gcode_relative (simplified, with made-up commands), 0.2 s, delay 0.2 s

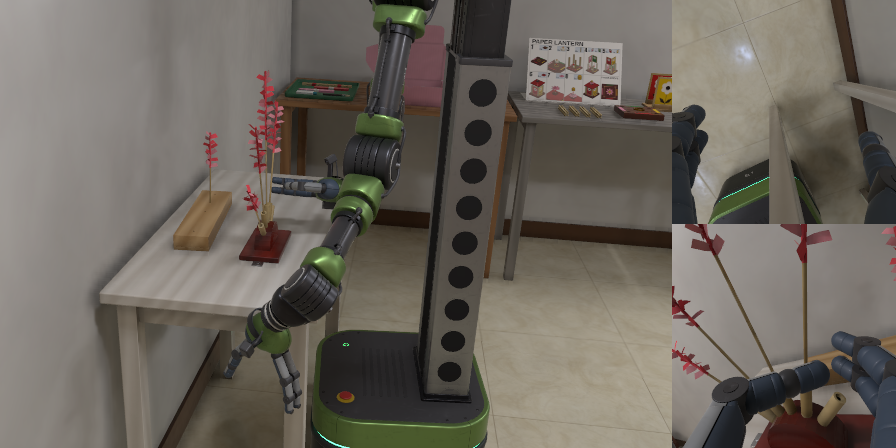R 326 180 862, 94 30 16, 33 -88 -33, 9, tips 0 23 122, 12 49 147, -12 49 147. L 325 621 613, 12 2 -99, 86 -51 9, 126, tips 0 75 145, 12 -74 147, -12 -74 147. Camera 199 1739 1381, 0 -93 -36, -100 -2 4

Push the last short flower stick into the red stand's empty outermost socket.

T1 G91 G1 X33.2 Y-29.1 Z-9.9 A-4.2 B1.9 C-6.5 S9.6
